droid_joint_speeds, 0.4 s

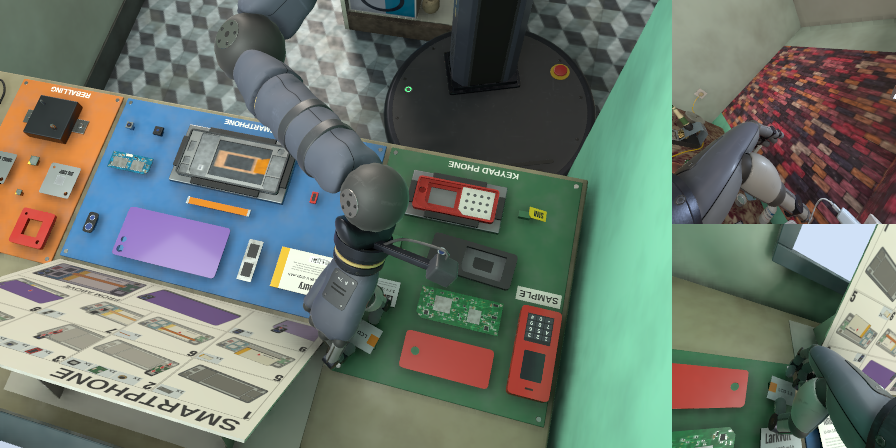R joints 60 41 -52 85 32 -86 77, 672 -315 15, 12 12 -99, 73 -68 0, 20, tips 17 22 107, 17 71 108, 6 44 75, -10 40 66, -22 39 59. L joints 15 14 8 139 1 -51 85, 537 280 286, 89 -45 5, -41 -84 -36, 96, tips 15 12 123, 21 -106 124, 4 -106 125, -13 -107 122, -28 -104 102. Torso joints 612. Camera 822 -257 804, -36 -10 -93, 5 99 -13

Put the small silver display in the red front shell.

[-0.02, 0.00, 0.00, 0.00, -0.01, 0.02, 0.00, 0.79, 0.000, 0.000, 0.000, 0.000, 0.000, 0.000, 0.000, 0.000, 0.000, 0.000, 0.000, 0.000, 0.000, 0.000, 0.000, 0.00, 0.00, 0.00, 0.00, 0.00, 0.00, 0.00, 0.00, 0.000, 0.000, 0.000, 0.000, 0.000, 0.000, 0.000, 0.000, 0.000, 0.000, 0.000, 0.000, 0.000, 0.000, 0.000, 0.000]
